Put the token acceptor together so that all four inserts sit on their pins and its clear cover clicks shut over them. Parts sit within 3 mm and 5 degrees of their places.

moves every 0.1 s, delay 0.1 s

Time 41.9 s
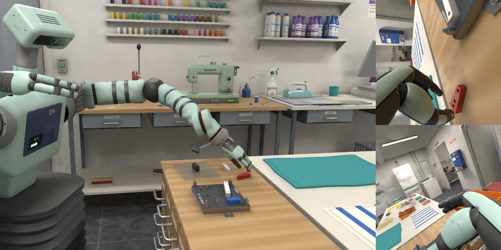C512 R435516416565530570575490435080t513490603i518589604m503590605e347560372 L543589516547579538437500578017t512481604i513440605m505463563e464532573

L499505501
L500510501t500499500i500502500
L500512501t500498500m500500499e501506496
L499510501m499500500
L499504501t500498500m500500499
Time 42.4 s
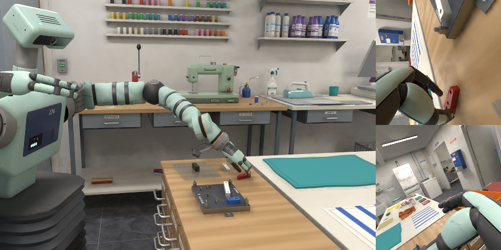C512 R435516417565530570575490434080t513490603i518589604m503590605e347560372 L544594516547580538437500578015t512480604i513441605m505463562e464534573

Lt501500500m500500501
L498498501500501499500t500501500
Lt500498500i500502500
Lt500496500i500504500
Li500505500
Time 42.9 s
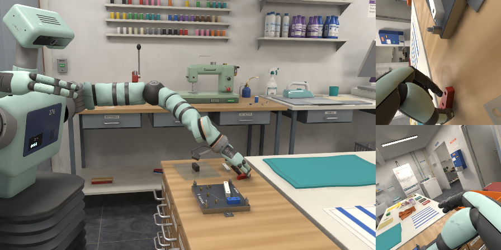C512 R434516417565530570575490435080t513490603i518589604m503590605e347560372 L543595516548579538438500578013t513479604i513443605m505464563e464535573

Lt500496500i500505500
Lt500496500i500505500
Li501505500
Lt500501500i500501500
Lt500499499i500502499m500500499
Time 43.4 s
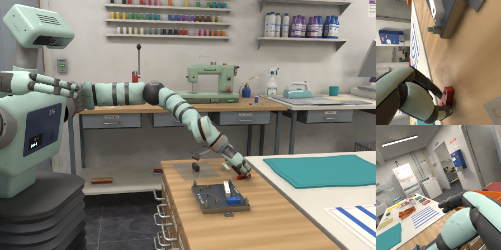C512 R435516416565530570575490434080t513490603i518589604m503590605e347560372 L543595516548579538438500578006t513475605i513448606m505463563e464535573

Lm500500498
L499499501t500496499i500503499
Lm500500498
hold
Lt500497500
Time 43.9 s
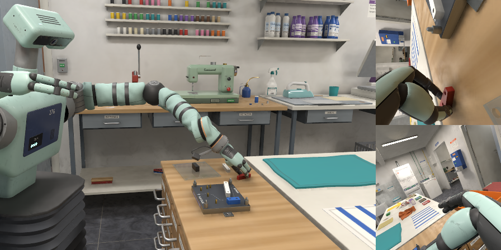C512 R435516416565530570575490435080t513490603i518589604m503590605e348560372 L543595516548579538438500578006t513475604i513448605m505463561e464535573

L499497501
L499488501
L497477499
L492471494
L485470486
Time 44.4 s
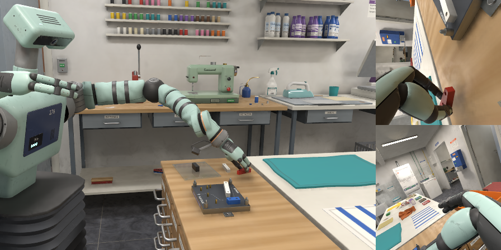C512 R435516417565530570575490435080t513490603i518589604m503590605e348560372 L543589516548579538438500578006t513475605i513448605m505463560e464533573

L477477477
L472486471e500486487
L469493468
L467497466
L467499466
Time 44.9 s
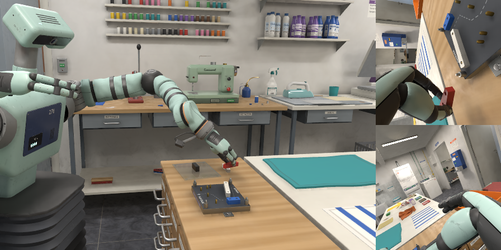C512 R434516416565530570575490435080t513490603i518589604m503590605e347560372 L526581499548579538438500578006t513475605i513448605m505463560e464524567

L469500468
L471503471
L474506474
L481512482
L489515490
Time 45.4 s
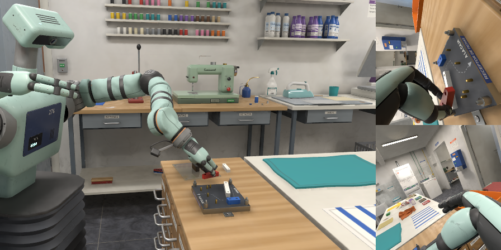C512 R434516416565530570575490434080t513490603i518589604m503590605e347560372 L512584484548579538438500578006t513475605i513448605m505463560e464525556

L495510497
L498502500
hold
L499498501
hold
L499499501500498501500
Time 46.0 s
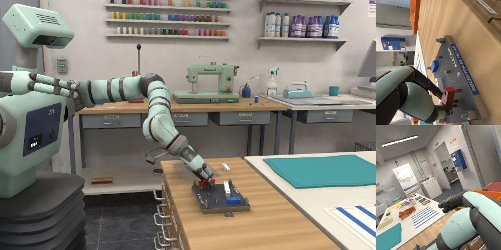C512 R434515417565530570575490435080t513490603i518589604m503590605e347560372 L510587483548579538438500578006t513475605i513448605m505463560e464527554

L499500501500497502500
L499500501e500499494
L499501501
L499502501
L499503501
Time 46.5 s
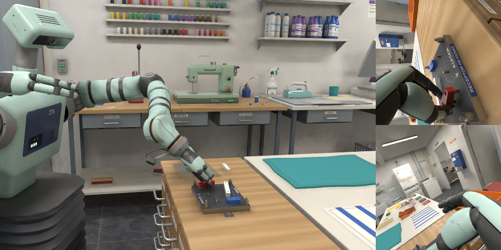C512 R434516416565530570575490434080t513490603i518589604m503590605e348560372 L510588483546580539436499577006t513475605i513448605m505463560e464527553

L499505501
L499505501
hold
L499499501
hold
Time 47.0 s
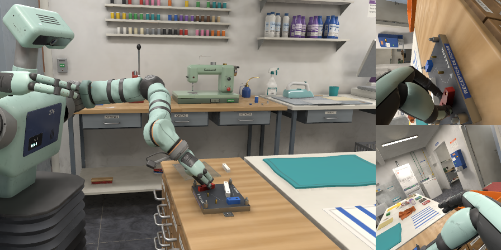C512 R435516416565530570575490435080t513490603i518589604m503590605e348560372 L510591483545580539436499577006t513475605i513448605m505463560e464528553

hold
Lt500498500i500501500
L499499501t501500500i500501500
Lt500501500i500499500
L499498501t500502500i500498500
L499496501t500503500i500497500
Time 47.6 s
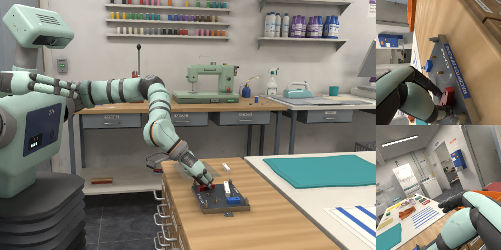C512 R435516416565530570575490434080t513490603i518589604m503590605e348560372 L510591483545580539436499577008t513476605i513448605m505463560e464528553

L499493502t500503500i500497500
L500484503499499500500t500503500i500496500m500500501
L501476505498498502500t500501500i500498500
L503477512495494506500i500498500m500500502
L506482518491491508500
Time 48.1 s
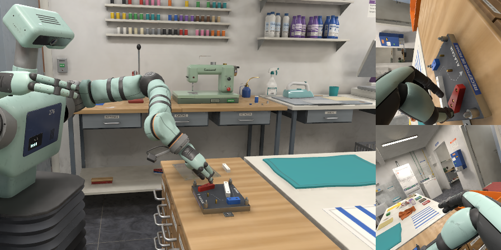C512 R434516416565530570575490435080t513490603i518589604m503590605e348560372 L511584484542582539434499575013t513479605i513444605m505463561e464524556

L508489521490489509500
L508495522489489509500
L508497522489489509500
L507498522488489508500
L507498522488489507500
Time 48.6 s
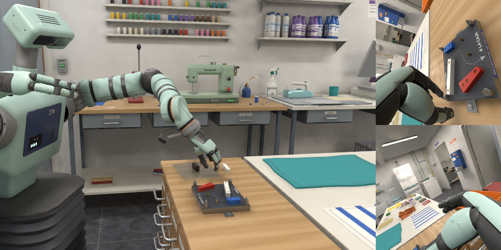C512 R435516417565530570575490435080t513490603i518589604m503590605e348560372 L515580494521593529421499562013t513479605i513443605m505463562e464523565

L507498522488489507500e497502519
L507499523487489507500e496501520
L507498523487489506500e496504520
L507498522487489505500
L507499522487489505500
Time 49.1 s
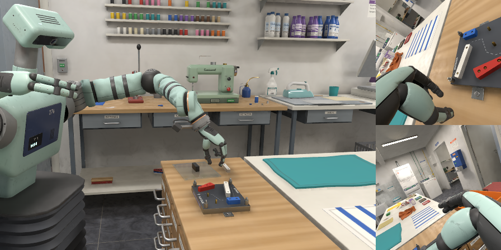C512 R435515417565530570575490435080t513490603i518589604m503590605e347560372 L519580506502600506409500541013t513479605i513443605m505463562e462525580

L506499522487490505500
L506498522486490504500
L506499523486489503500
L506499523486489502500
L506499522486489502500
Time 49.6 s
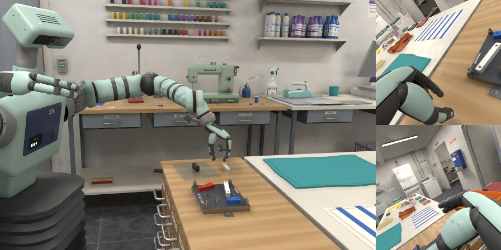C512 R435516417565530570575490435080t513490603i518589604m503590605e347560372 L524580517495598479402500522013t513479605i513443605m505463562e458529592

L505500522486489502500
L505499522486489501500
L505499522486489500500
L505500522486489499500
L505501522486489499500
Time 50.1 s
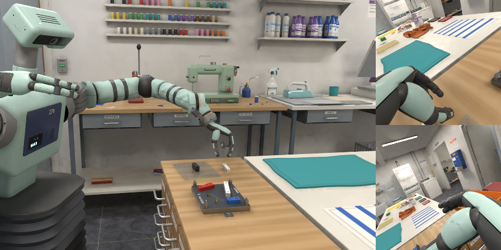C512 R435515417565530570575490435080t513490603i518589604m503590605e347560372 L527580527499590456400500503013t513479605i513443605m505463562e453532601

L505505521486489498500
L505510520486490498500
L503518515490493498500
L501522509494496498500e498513503
L500514504
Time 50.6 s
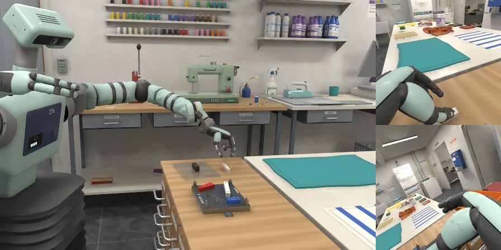C512 R434515417565530570575490435080t513490603i518589604m503590605e347560372 L531585537510576436401500484013t513479605i513443605m505463562e448539609

L499503501500499500500
hold
L498498500500500500500
L499500500
L500505500
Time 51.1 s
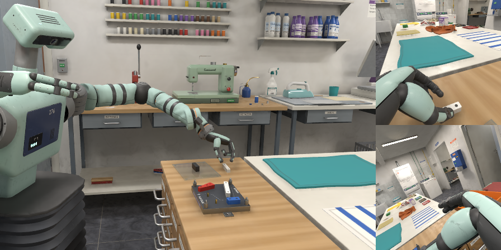C512 R434515417565530570575490435080t513490603i518589604m503590605e347560372 L531589537512574434402500482013t513479605i513443605m505463562e448540609

L499511500t500498500i500501500
L499512500
L499509500
L499505500
hold
